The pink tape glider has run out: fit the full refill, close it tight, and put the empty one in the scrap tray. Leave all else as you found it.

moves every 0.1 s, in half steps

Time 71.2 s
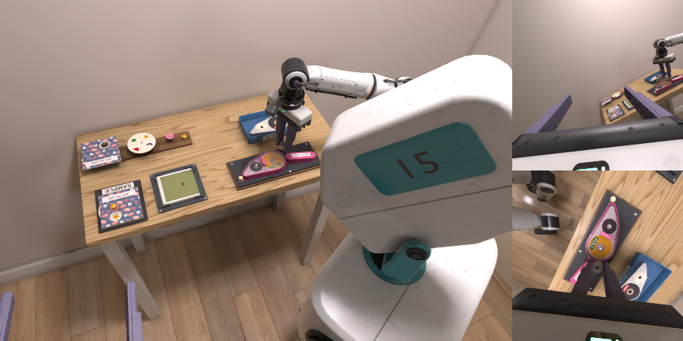C552 R527699432500600500432500573026e600646431 L443615291473509596592533522128e470682216

R463502471500464502500
R472508478500472502500
R481514485500482500500
R491512491498490500500
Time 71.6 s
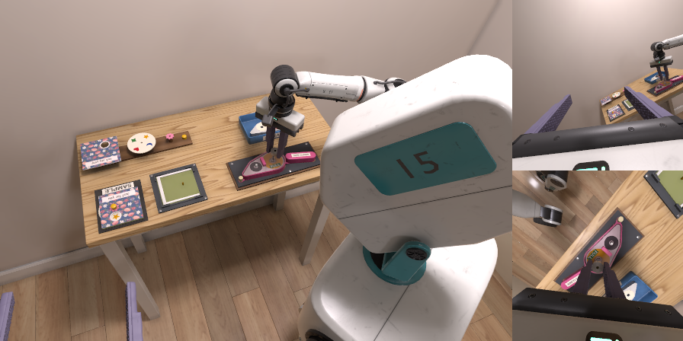C552 R521701427500600501418499557026e595647430 L443615291473509596592533522128e470682216

hold
hold
hold
hold
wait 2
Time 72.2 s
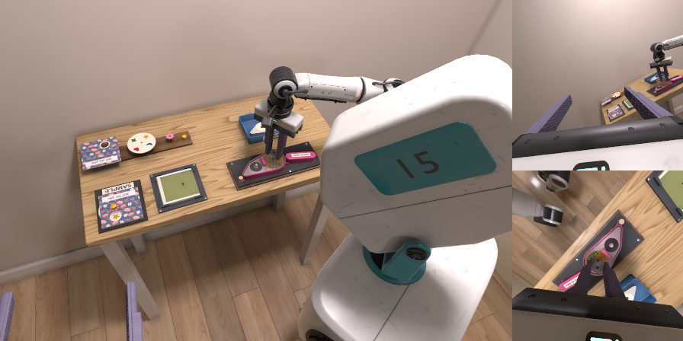C552 R520701426499600500417500556026e594647430 L443615291473509596592533522128e470682216

R498502500502500498500
R498504500
R498510502
R500514502
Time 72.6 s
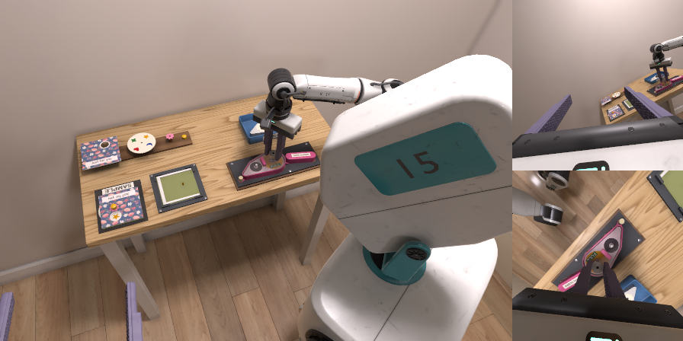C552 R520703426500600501417500556026e594647430 L443615291473509596592533522128e470682216

R502516500
R500520500
R500514502
hold
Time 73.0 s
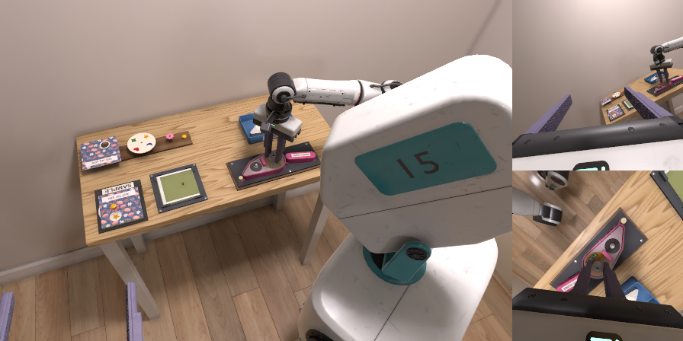C552 R520705426500600501417500556026e594649430 L443615291473509596592533522128e470682216

hold
hold
R500502500500500500510
R500502500500500500506
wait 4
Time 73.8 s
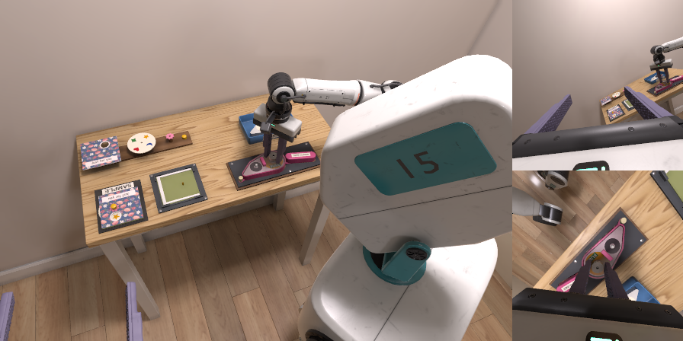C552 R520706426500600501417500556032e594649430 L443615291473509596592533522128e470682216

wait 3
R500500502
R500500502500500500468
hold
hold
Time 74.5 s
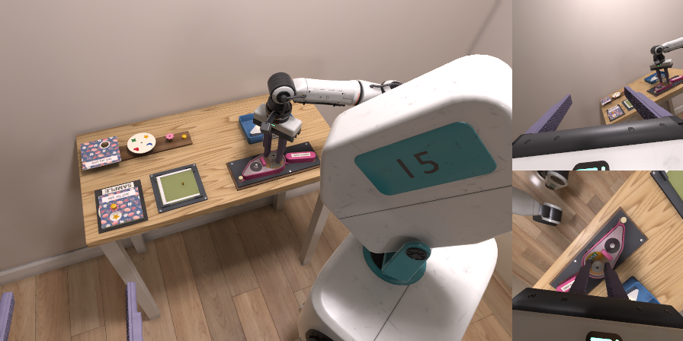C552 R520706426500600501417500556032e594649430 L443615291473509596592533522128e470682216

hold
hold
hold
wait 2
R500500500500516500500
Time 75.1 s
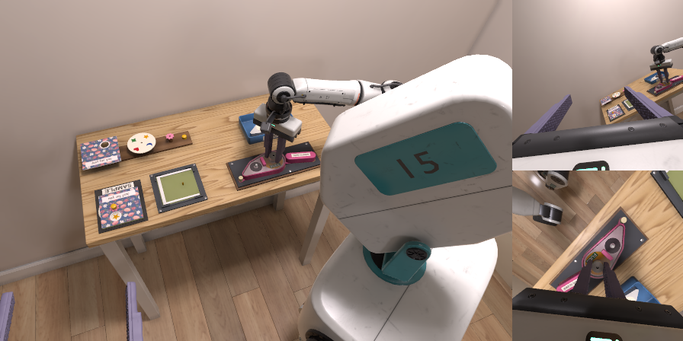C552 R520706426500600500417500556026e594649430 L443615291473509596592533522128e470682216

R500500500500536500500
R500500500500566500500
R500500500500592500500
R500500500500602500500
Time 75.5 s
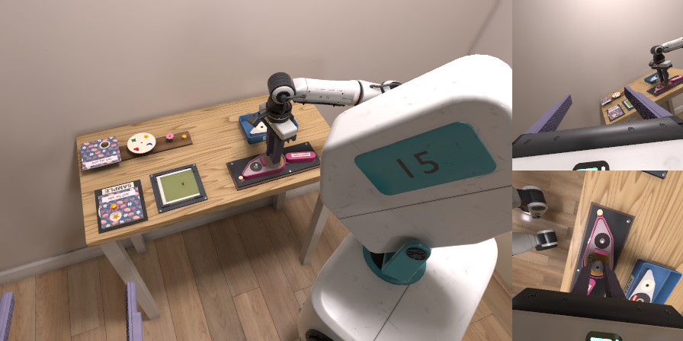C552 R520706426501600500461500592026e594649430 L443615291473509596592533522128e470682216

R500500500500604500500e502490500
R500500500502604500500
R500500500502606500500
R500500500500606502500
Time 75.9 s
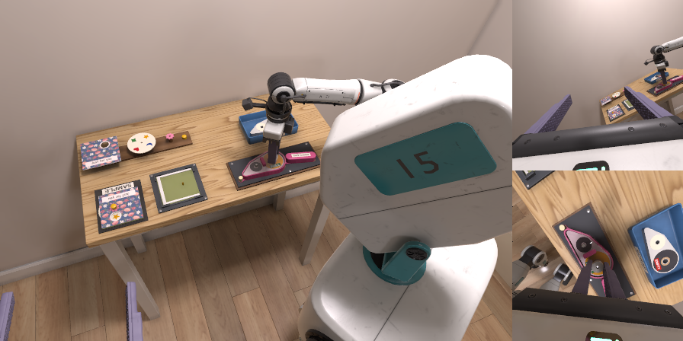C552 R520706426501600500538500592026e594648430 L443615291473509596592533522128e470682216

R500500500500604502500
R500500500502604500500
R500500500502606500500
R500500500500606500500
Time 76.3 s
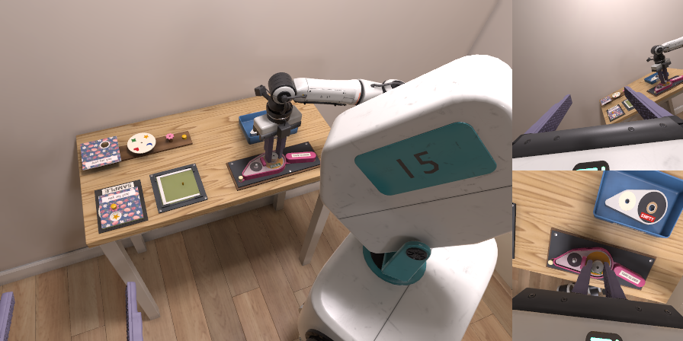C552 R520706426500600500589500546026e595648430 L443615291473509596592533522128e470682216

R500500500500604500500
R498500500500604500500
R498500500502606500500
R498500500502606500500e496488499
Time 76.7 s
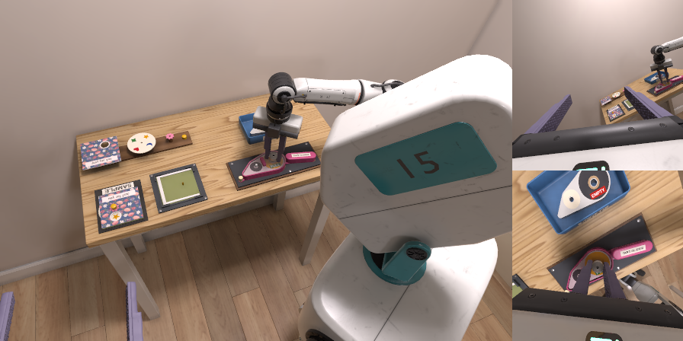C552 R520706427500600501591500460026e595648430 L443615291473509596592533522128e470682216

R500500500500604500500
R500500500500604500500
R498500500500598500510
R498500500500562500506
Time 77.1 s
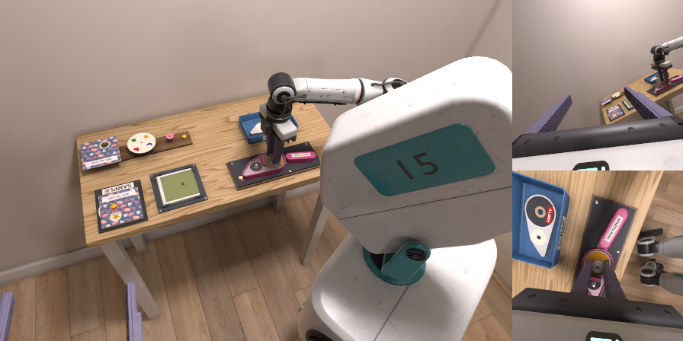C552 R520706427501600500541500409026e595647430 L443615291473509596592533522128e470682216

R498500500500522500500
hold
R500500500500492500500
R502500500500452500500
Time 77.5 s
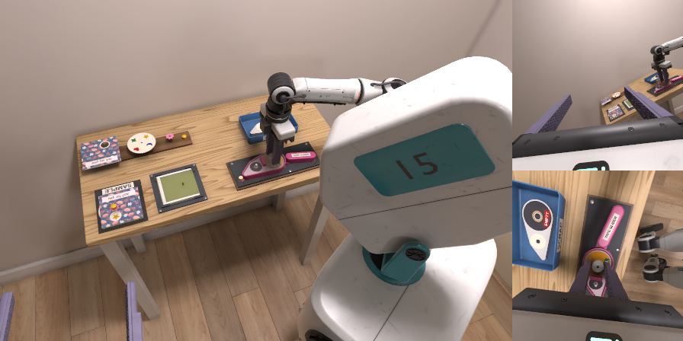C552 R520706426500600501544500410032e594647430 L443615291473509596592533522128e470682216

R502500500500412500500
R500500500500394500500
R500500500500390500500
R500500500500390500500
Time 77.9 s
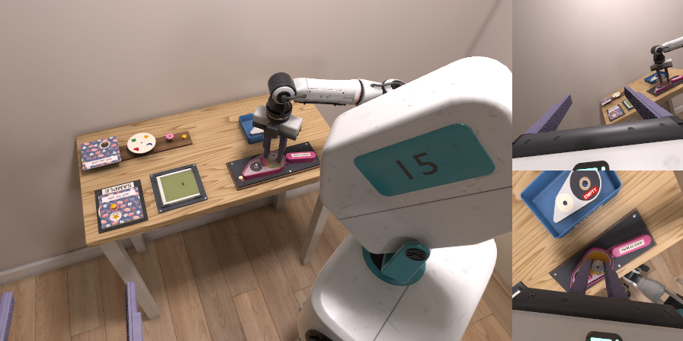C552 R520706426500600501595500469032e594648430 L443615291473509596592533522128e470682216

R500500500500390498500
R500500500500390498500e500498500
R500500500500390500500
R500500500500390500500
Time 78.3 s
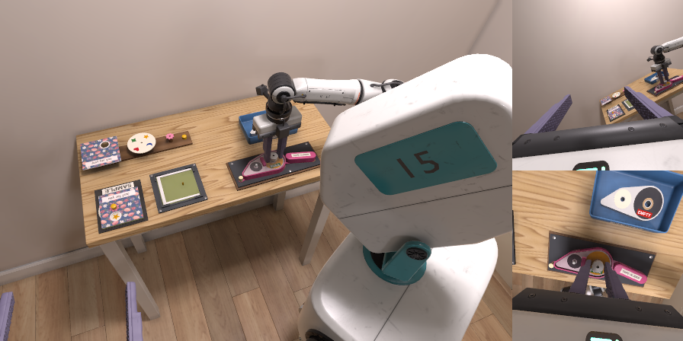C552 R520706426501600501587499549032e594648430 L443615291473509596592533522128e470682216

R500500500500390500500
R498500500498388500500
R500500500498388500500
R500500500500390500500e500498500
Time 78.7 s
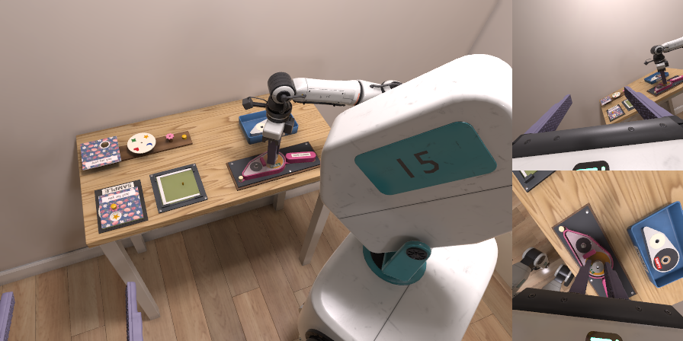C552 R520706426500600500521500598032e594649430 L443615291473509596592533522128e470682216

R500500500500390500500
R500500500500390500500
R500500500500390500500
R502500500500390498500
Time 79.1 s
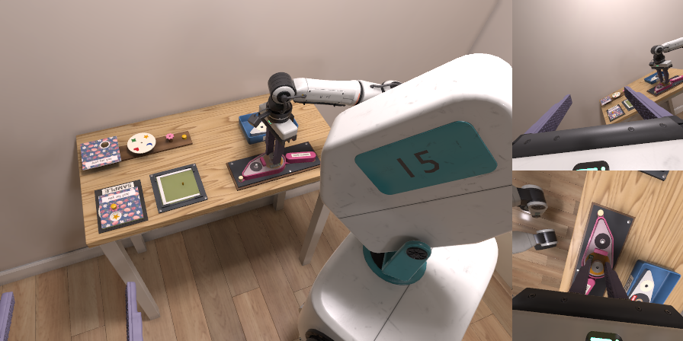C552 R520706427500600501442500581032e594649430 L443615291473509596592533522128e470682216

R500500500500390498500
R500500500500390500500e502496500
R500500500500390500500
R500500500500390500500
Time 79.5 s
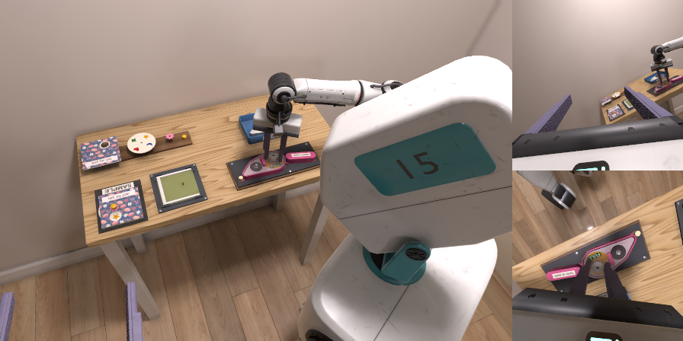C552 R520706426500600501401500511032e594649430 L443615291473509596592533522128e470682216

R500500500500390500500
R500500500500390498500
R500500500500390498500
R500500500500390498500
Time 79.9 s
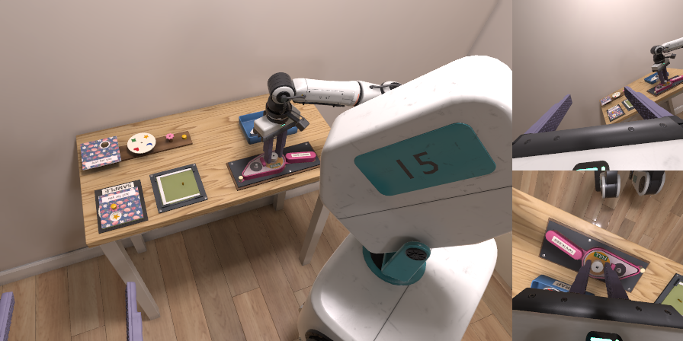C552 R520706426500600501419501442032e594650430 L443615291473509596592533522128e470682216

R500500500500398500500e500496500
R500500500500436500500
R500500500500478500500
R500502500500496500500
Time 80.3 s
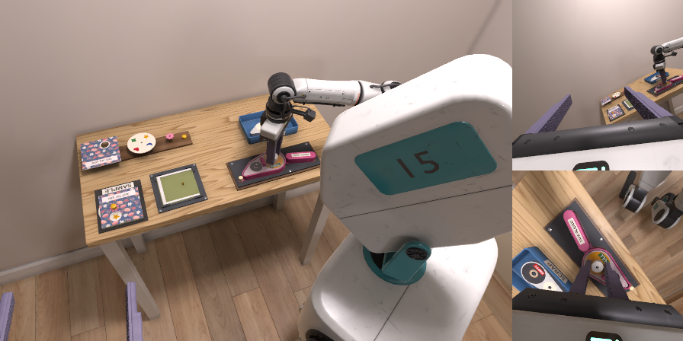C552 R520706426500600501456501410032e594649430 L443615291473509596592533522128e470682216

R500500500500500500468
hold
hold
hold
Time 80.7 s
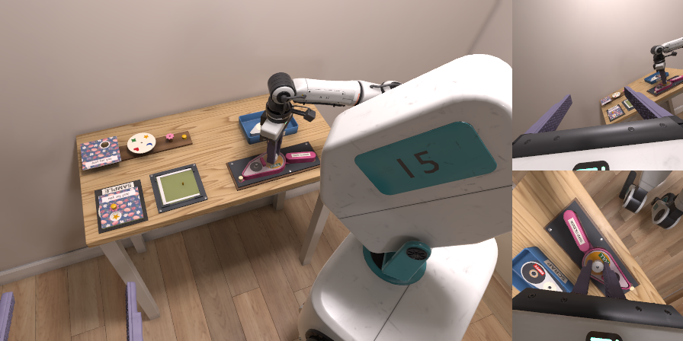C552 R520706426500600501456501410026e594649430 L443615291473509596592533522128e470682216

hold
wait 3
R500502500500516500500
R500502500500536500500
R500502500500566500500
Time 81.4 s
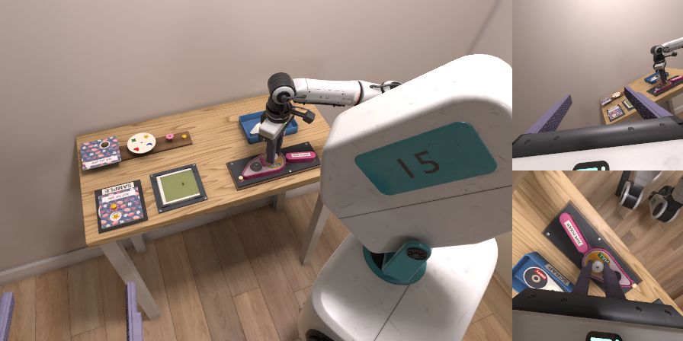C552 R520706426500600501445501417026e594649430 L443615291473509596592533522128e470682216

R500502500500592500500
R500502500500604500500
R500502500500608500500
R500502500500608502500
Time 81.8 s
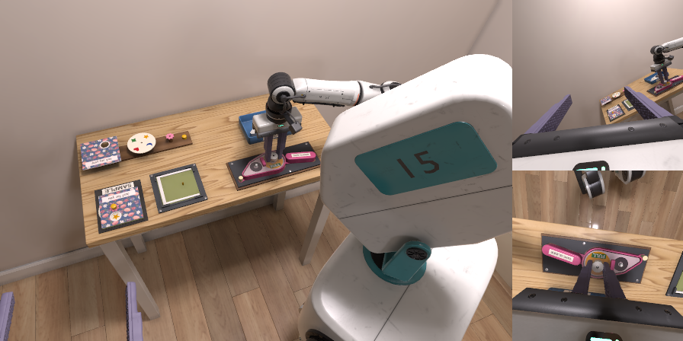C552 R520706426501600500403501477026e594649430 L443615291473509596592533522128e470682216

R500502500500608502500e500494500
R500502500500608500500
R500502500500608500500
R500502500500608500500
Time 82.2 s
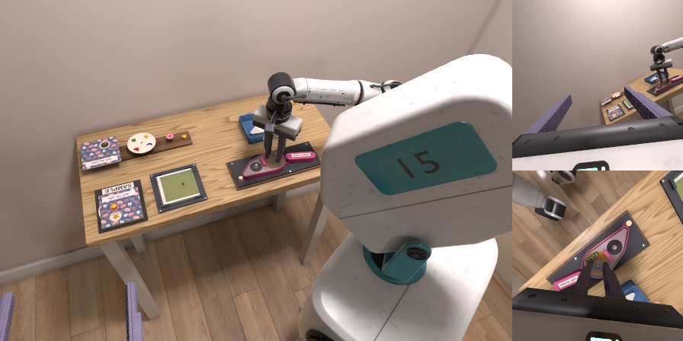C552 R520706426501600500417500555026e594649430 L443615291473509596592533522128e470682216

R500502500500606500500
R498502500502606500500
R498502500502608500500
R498502500500608502500e500496500
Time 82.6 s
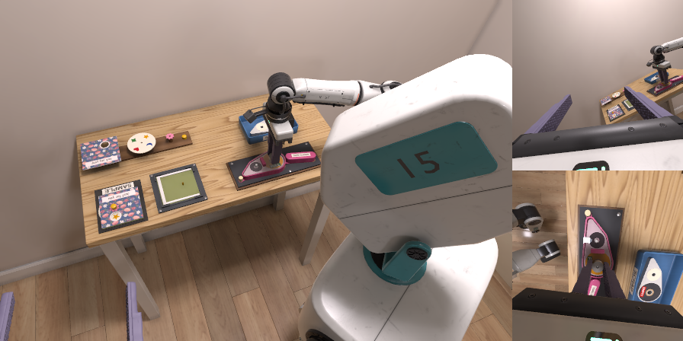C552 R520706426501600500483500598026e594649430 L443615291473509596592533522128e470682216

R498502500500608502500
R498502500502608502500
R498502500502608500500
R498500500502608500500
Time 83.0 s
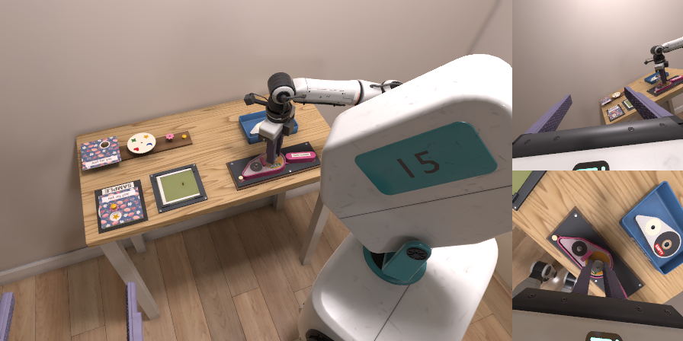C552 R520706426501600500560500580026e594649430 L443615291473509596592533522128e470682216

R498500500502608502500e502490500
R500500500502606502500
R500500500502606500500
R500500500500608500500
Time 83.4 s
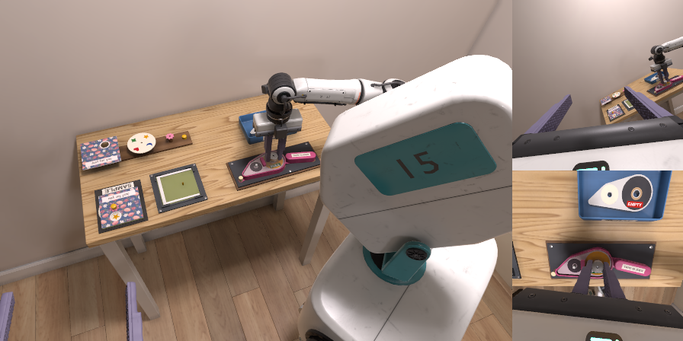C552 R520706426500600500598500522026e594647430 L443615291473509596592533522128e470682216

R500500500500608500500
R500500500500608500500
R500500500500608500500
R500500500500608500500
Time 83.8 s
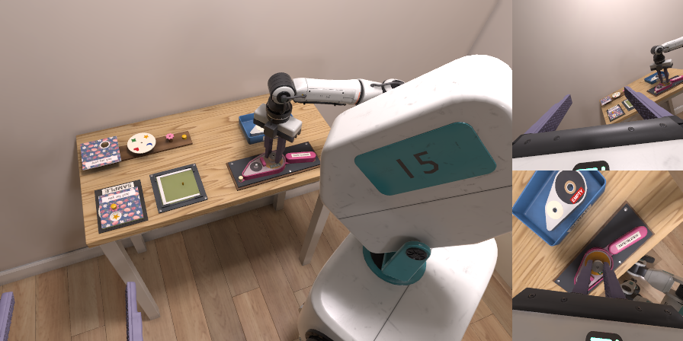C552 R520706426500600500576500435026e594648430 L443615291473509596592533522128e470682216

R500500500500600500510
R500500500502562500506
R500500500502522500500
hold
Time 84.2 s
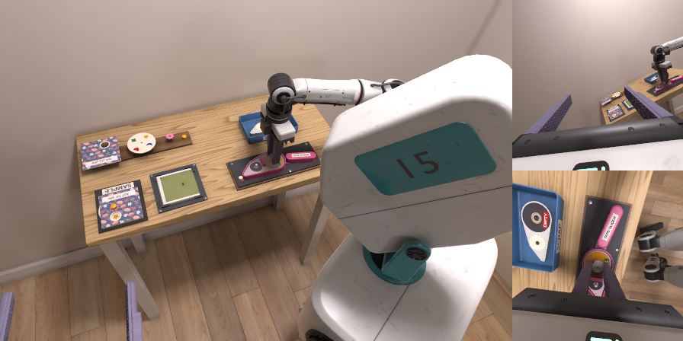C552 R520706426501600501537500407025e594648430 L443615291473509596592533522128e470682216

hold
hold
R500500500500492500500
R500500500498454500500
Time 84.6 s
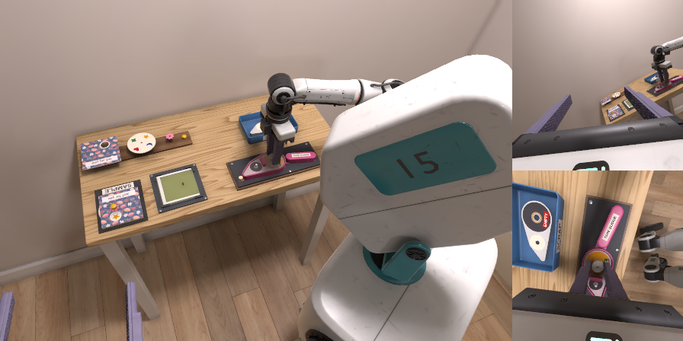C552 R520706426501600501540501408032e594648430 L443615291473509596592533522128e470682216

R500500500498412500500e500498500
R500500502500394500500
R500500502500390500500
R500500500500388500500
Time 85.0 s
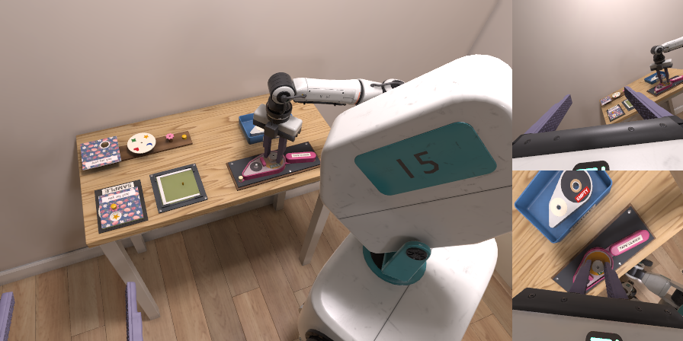C552 R520706427500600500591500459032e594648430 L443615291473509596592533522128e470682216

R500500500500390500500
R500500500500390500500
R498500500500390500500e502494500
R498500500500390500500
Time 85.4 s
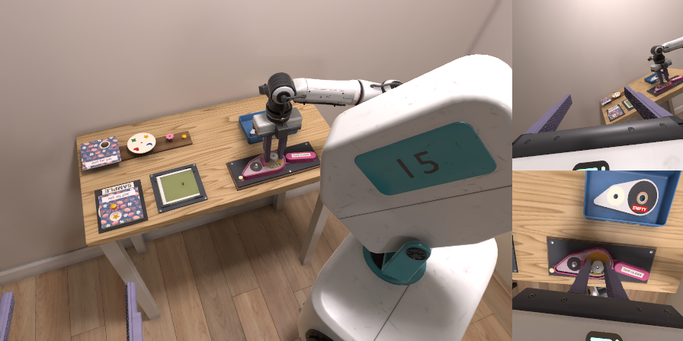C552 R520706427500600500595499530032e594648430 L443615291473509596592533522128e470682216

R500500500500390500500
R502500500500390500500
R500500500500390500500
R500500500500390500500
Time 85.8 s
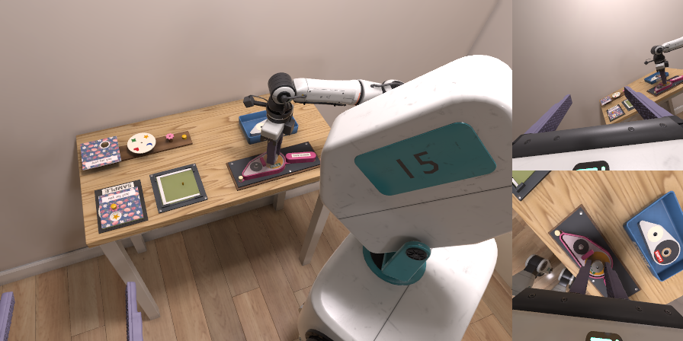C552 R520706427500600501532499595032e594648430 L443615291473509596592533522128e470682216

R500500500500390498500
R500500500500390498500
R500500498498390500500
R500500500498390500500e500496500
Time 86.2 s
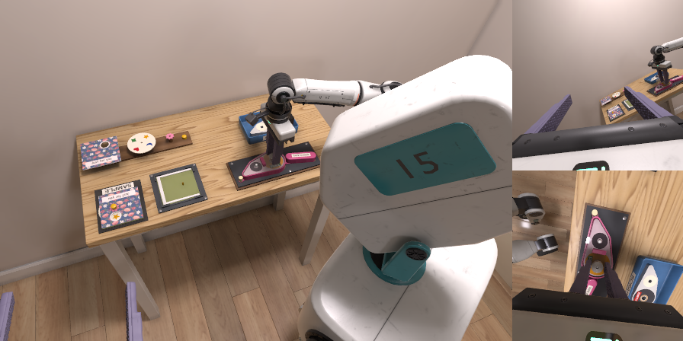C552 R520706426500600500451500587032e594649430 L443615291473509596592533522128e470682216

R500500500500388500500
R500500500500388500500
R500500500500390500500
R500500500500390500500
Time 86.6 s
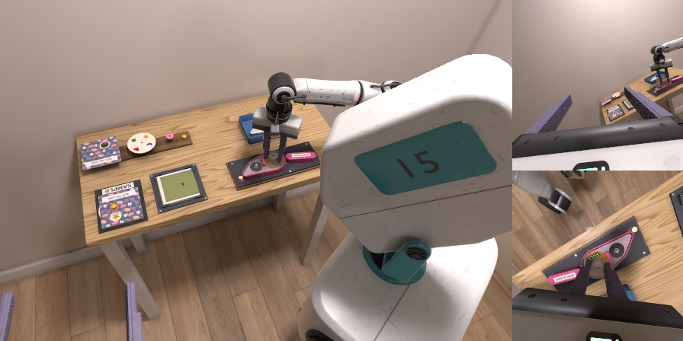C552 R520706427500600500402500521032e594649431 L443615291473509596592533522128e470682216

R500500500500390498500
R500500500500390498500
R500500500500390500500
R500500500500390500500e502492500
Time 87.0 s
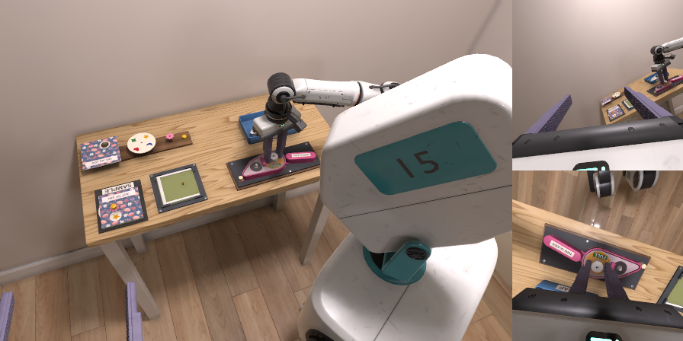C552 R520706426500600500419500442032e594650430 L443615291473509596592533522128e470682216

R500500500500398500500
R500500500500436500500
hold
hold
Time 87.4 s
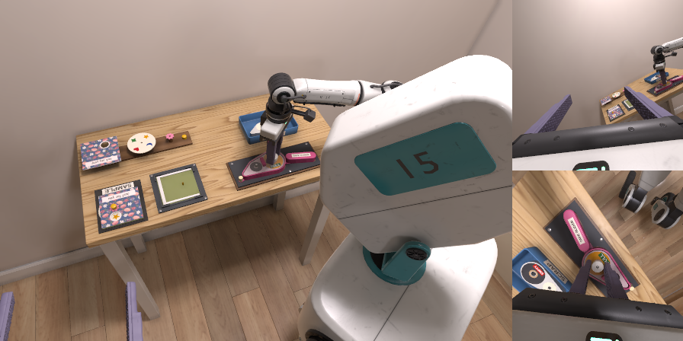C552 R520706426500600500456500410032e594649430 L443615291473509596592533522128e470682216

R500500500500500500468
hold
hold
hold
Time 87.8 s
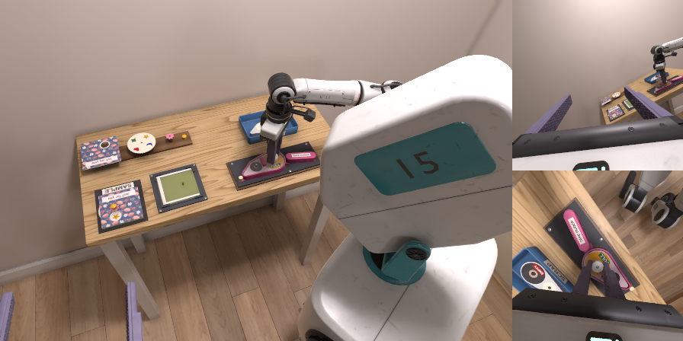C552 R520706426500600500456501410025e594649430 L443615291473509596592533522128e470682216

hold
hold
R500500500500516500500
R500502500500536500500
R500502500500566500500
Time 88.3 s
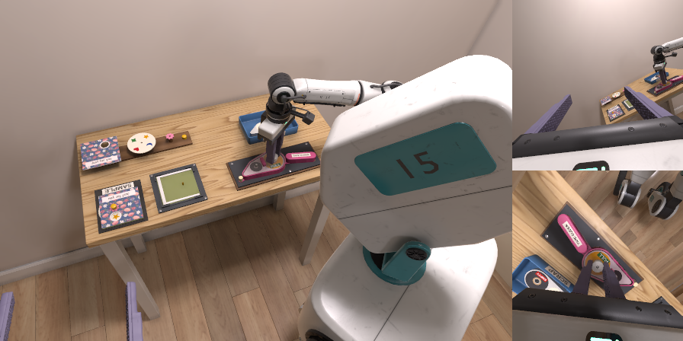C552 R520706426500600500439501420025e594649430 L443615291473509596592533522128e470682216

R500502500500592500500
R500502500500604500500
R500502500500608500500
R500502500500608500500
